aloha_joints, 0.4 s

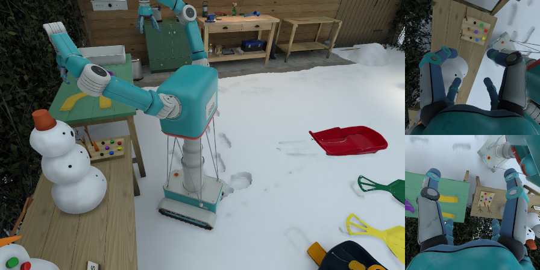R joints 161 51 -122 63 151 -115 -53, 364 -207 711, 0 0 -100, 0 100 0, 126, tips 0 -73 123, 72 0 123, 0 72 123, -72 0 123. L joints 130 72 -95 74 -56 101 -52, 482 322 595, 15 -14 -98, 11 -98 16, 71, tips 0 41 123, 42 0 123, 0 -43 123, -43 0 123. Torso joints 384. Base. Camera -419 1060 1028, 24 -74 -62, -95 -32 1
[2.267, 1.257, -1.652, 1.283, -0.973, 1.764, -0.905, 0.56, 0.000, 0.041, 0.123, 0.042, 0.000, 0.123, 0.000, -0.043, 0.123, -0.043, 0.000, 0.123, 2.807, 0.896, -2.123, 1.108, 2.638, -2.011, -0.931, 1.00, 0.000, -0.073, 0.123, 0.072, 0.000, 0.123, 0.000, 0.072, 0.123, -0.072, 0.000, 0.123, 0.384, 0.000, 0.000, 0.000]

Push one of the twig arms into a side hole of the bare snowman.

[2.165, 1.276, -1.723, 1.437, -1.035, 1.577, -0.594, 0.46, 0.000, 0.036, 0.123, 0.036, 0.000, 0.123, 0.000, -0.036, 0.123, -0.036, 0.000, 0.123, 2.807, 0.896, -2.123, 1.109, 2.638, -2.010, -0.931, 1.00, 0.000, -0.073, 0.123, 0.072, 0.000, 0.123, 0.000, 0.072, 0.123, -0.072, 0.000, 0.123, 0.384, 0.001, 0.000, 0.000]
